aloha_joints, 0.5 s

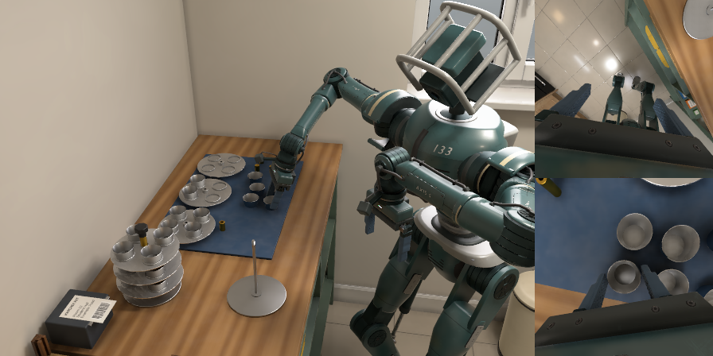R joints 76 99 -101 127 -121 57 54, 337 -438 36, 32 -10 -94, -29 -96 1, 60. L joints 109 42 -89 126 110 -93 84, 329 126 235, 0 0 -100, 0 -100 0, 110. Torso joints 416. Base. Camera 1014 917 1021, -38 -77 -51, -89 46 -4
[1.902, 0.736, -1.551, 2.193, 1.912, -1.622, 1.469, 1.00, 1.326, 1.733, -1.763, 2.213, -2.110, 0.990, 0.950, 0.54, 0.416, 0.000, 0.000, 0.000]

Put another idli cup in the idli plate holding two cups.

[1.902, 0.737, -1.551, 2.194, 1.913, -1.622, 1.469, 1.00, 1.336, 1.745, -1.740, 2.225, -2.085, 1.014, 0.933, 0.39, 0.416, 0.000, 0.000, 0.000]
